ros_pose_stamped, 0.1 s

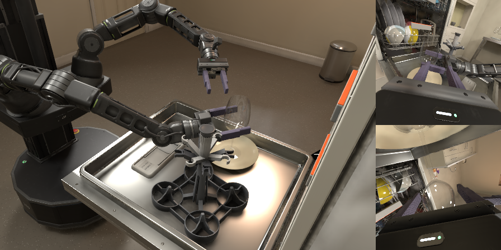R 836 149 153, 69 71 13, -72 69 0, 110. L 715 204 199, 63 -74 -26, -76 -65 0, 50. Camera 1095 -576 688, -43 67 -60, 83 56 4
right_pose: {position: {x: 0.8358, y: 0.1492, z: 0.1530}, orientation: {x: -0.258, y: 0.607, z: 0.294, w: 0.692}}
right_gripper: {position: 0.1097}
left_pose: {position: {x: 0.7150, y: 0.2036, z: 0.1992}, orientation: {x: 0.721, y: -0.330, z: 0.553, w: 0.257}}
left_gripper: {position: 0.0500}

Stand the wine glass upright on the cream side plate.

right_pose: {position: {x: 0.8211, y: 0.1339, z: 0.1537}, orientation: {x: -0.258, y: 0.607, z: 0.294, w: 0.692}}
left_pose: {position: {x: 0.7151, y: 0.2034, z: 0.1992}, orientation: {x: 0.721, y: -0.331, z: 0.553, w: 0.256}}
